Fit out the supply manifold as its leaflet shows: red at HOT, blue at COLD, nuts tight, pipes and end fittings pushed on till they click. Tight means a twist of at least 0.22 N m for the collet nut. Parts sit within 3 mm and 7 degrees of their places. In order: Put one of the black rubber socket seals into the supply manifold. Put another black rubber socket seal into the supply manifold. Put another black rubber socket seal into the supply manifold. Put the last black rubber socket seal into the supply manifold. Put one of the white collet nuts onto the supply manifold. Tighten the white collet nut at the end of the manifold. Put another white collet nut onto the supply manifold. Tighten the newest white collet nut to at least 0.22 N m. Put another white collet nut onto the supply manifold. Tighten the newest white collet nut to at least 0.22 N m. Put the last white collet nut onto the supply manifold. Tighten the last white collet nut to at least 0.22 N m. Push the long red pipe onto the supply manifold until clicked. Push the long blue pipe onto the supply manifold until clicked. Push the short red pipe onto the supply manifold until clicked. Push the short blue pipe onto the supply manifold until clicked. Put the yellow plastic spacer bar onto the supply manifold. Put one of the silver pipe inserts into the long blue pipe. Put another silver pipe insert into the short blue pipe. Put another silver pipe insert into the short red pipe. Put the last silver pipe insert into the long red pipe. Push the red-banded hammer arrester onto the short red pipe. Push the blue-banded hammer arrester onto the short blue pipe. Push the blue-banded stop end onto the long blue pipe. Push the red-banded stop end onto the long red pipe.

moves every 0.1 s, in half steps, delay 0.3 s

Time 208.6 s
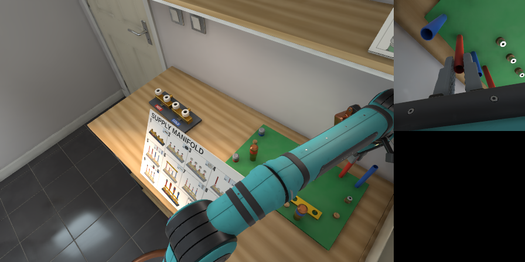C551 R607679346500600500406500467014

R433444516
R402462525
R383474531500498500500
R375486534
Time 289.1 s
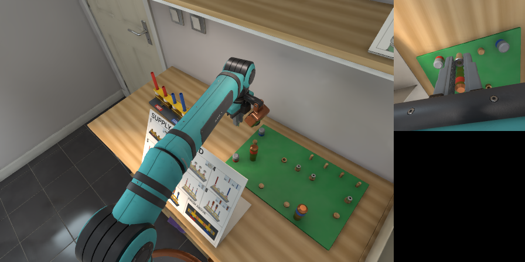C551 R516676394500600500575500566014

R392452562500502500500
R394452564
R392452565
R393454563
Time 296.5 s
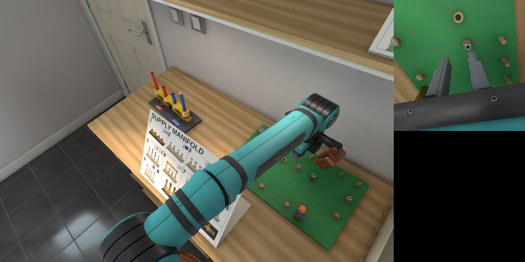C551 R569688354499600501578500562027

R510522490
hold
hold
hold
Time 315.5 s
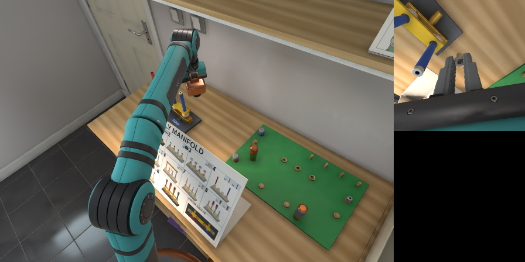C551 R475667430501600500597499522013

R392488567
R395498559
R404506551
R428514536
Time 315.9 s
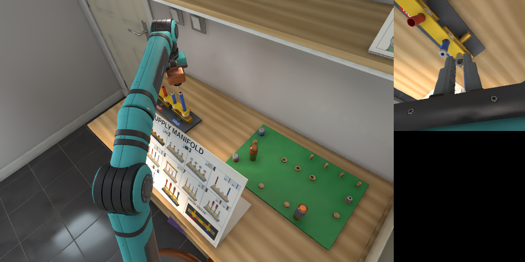C551 R457664443500600500597500523013

R454516520
R480512507
hold
hold
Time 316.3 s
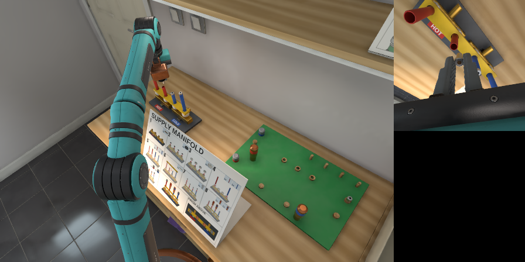C551 R441665452500600500597500523013

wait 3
R501494496
R501494494
hold
hold
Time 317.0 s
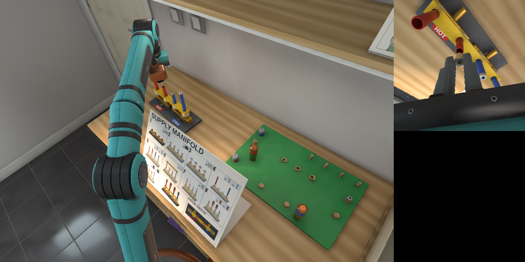C551 R439667453500600500597500523013

hold
R499506498
R499514498500500502500
R499518498
R500514498
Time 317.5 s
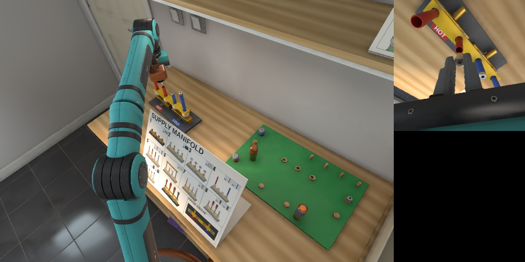C551 R440667453500600500597500523013

R500508498
hold
hold
hold
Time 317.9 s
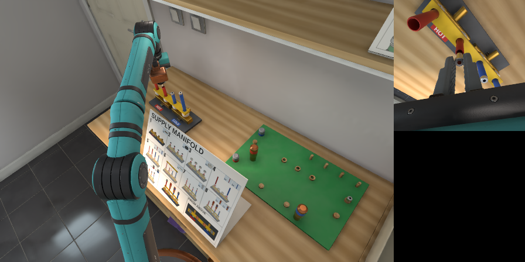C551 R439670453499600500597501523013

R499502496
R499512496
R499522496
R500526498
R500520498
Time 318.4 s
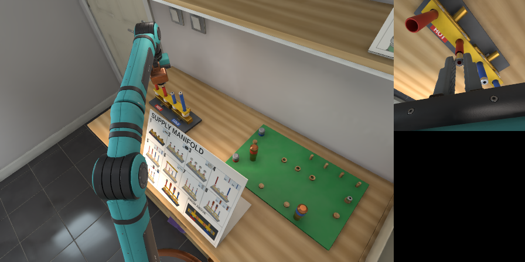C551 R439670453499600500597501523013

hold
hold
hold
R499496496502500500513
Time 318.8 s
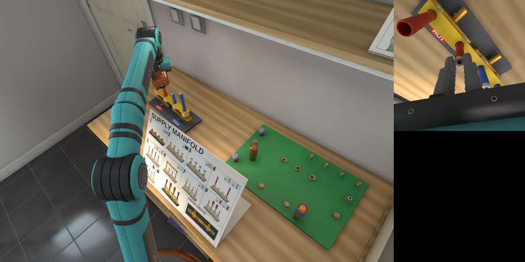C551 R439675453499600500597501523013

hold
hold
R500498498
hold
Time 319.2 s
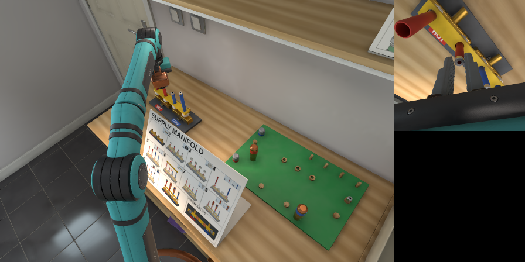C551 R439675453499600500597501523026

hold
hold
R501474496500500498500
R507456496
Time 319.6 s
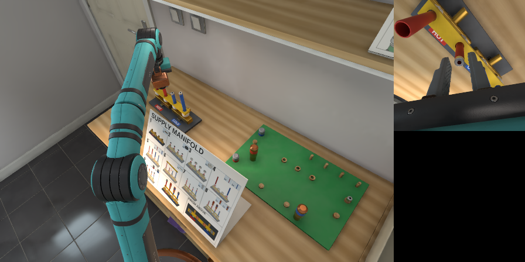C551 R439675453499600500597501523026

R531452491500502498500
R559468487
R595492482500506500500
R617510476500508500500
R629524472500512500500
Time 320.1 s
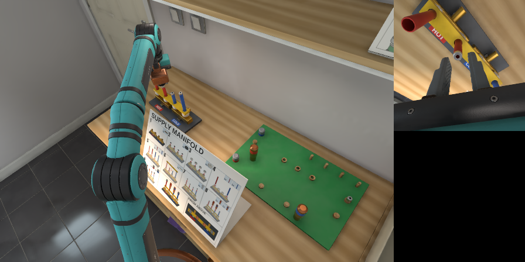C551 R441670453500600500597500523026

R630530466500514498500
R626528457500516498500
R624526448500518498500
R622522437500518500500
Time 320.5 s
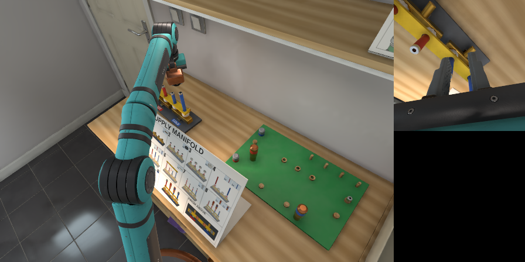C551 R460671449499600500598501519026

R619520429500518500500
R613516419500518498500
R607512412500518498500
R603510405500518498500
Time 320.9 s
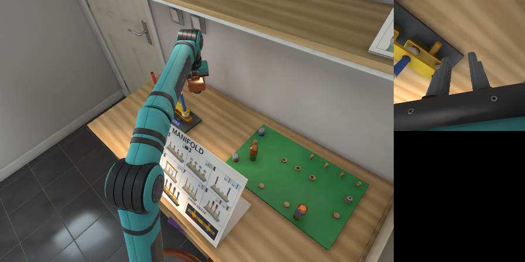C551 R482677441499600500600500508026

R600508402500518500500
R597506399498518498500
R597506399498518498500
R596506398498516498500
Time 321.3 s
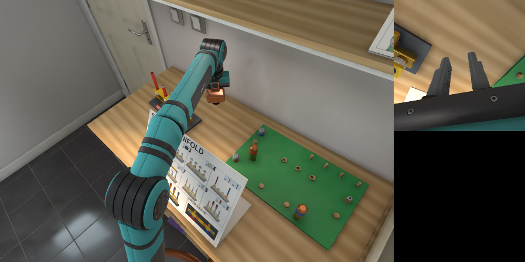C551 R504680425500600501600501496026

R598504399500516500500
R597506398500518500500
R598504400500518498500
R597506398500516498500
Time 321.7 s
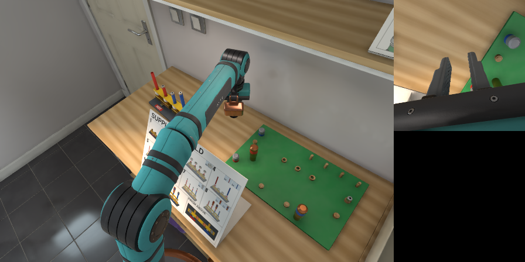C551 R519681409500600500599500487026

R597506399500512498500
R597506398500510500500
R597506398
R598506398
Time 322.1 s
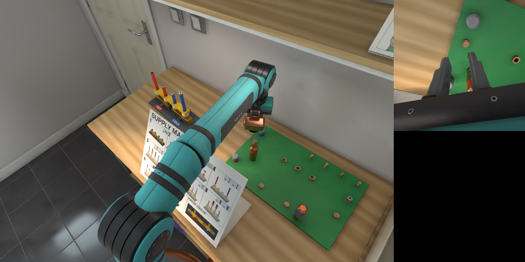C551 R537683392500600501597500476026

R598506399
R598506399498500499500
R598506399
R598506399
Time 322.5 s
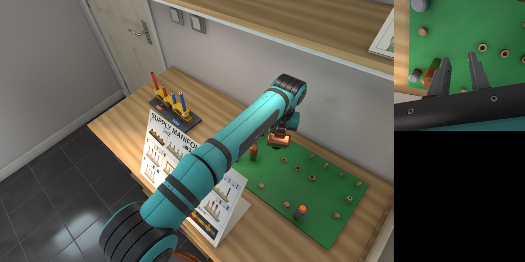C551 R554685374499600501596501472026

R596506401
R596508401
R596510401
R596512399
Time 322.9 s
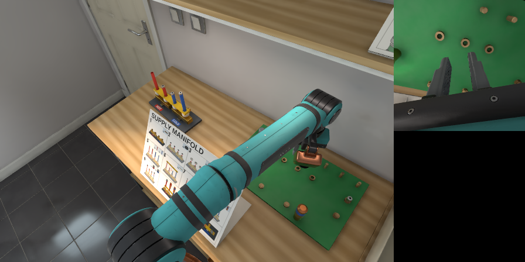C551 R572686356499600501596501472026

R595518402
R587528410
R576538424
R552542448
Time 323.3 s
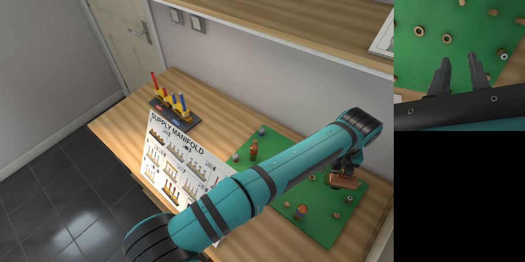C551 R589688339499600501596501472026

R529538471
R507522490
R499508498
hold
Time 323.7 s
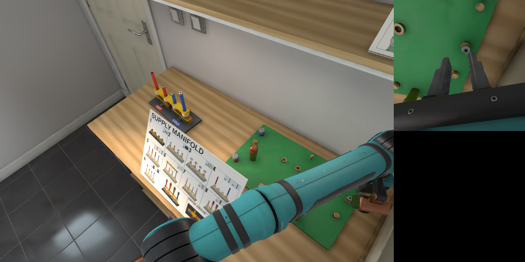C551 R603695324499600501596501472026

hold
hold
hold
hold
R495498504
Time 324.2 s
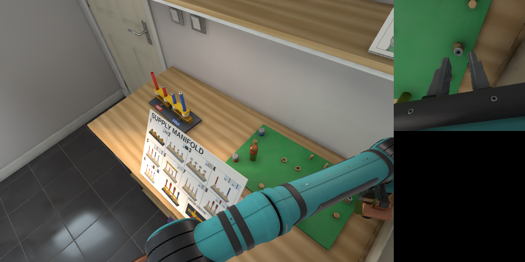C551 R604698323500600500596500472026

hold
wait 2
R498508501
R499522502
R499532502
